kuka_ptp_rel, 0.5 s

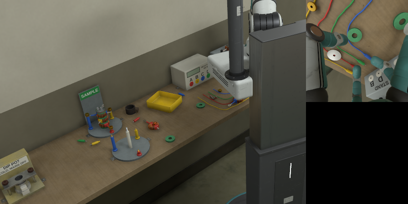R joints 25 56 90 0 34 -33, 578 -244 123, 0 1 -100, 99 13 0, 57, tips 0 -38 140, 113 -37 129, 21 29 137, -21 29 137, -113 -37 129. Torso joints 877. Base. Camera -1180 730 1078, 84 -16 -51, -27 -95 -14

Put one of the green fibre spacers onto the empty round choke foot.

PTP_REL {A1 0.33, A2 7.62, A3 -5.45, A4 -0.71, A5 -2.46, A6 12.23}
SET_thumb({thumb_x 0.0, thumb_y 3.0, thumb_z -4.2})
SET_index({index_x 0.1, index_y -0.3, index_z -1.0})
SET_middle({middle_x 0.3, middle_y 0.3, middle_z 0.1})
SET_ring({ring_x -0.3, ring_y 0.3, ring_z 0.1})
SET_little({little_x -0.1, little_y -0.3, little_z -1.0})
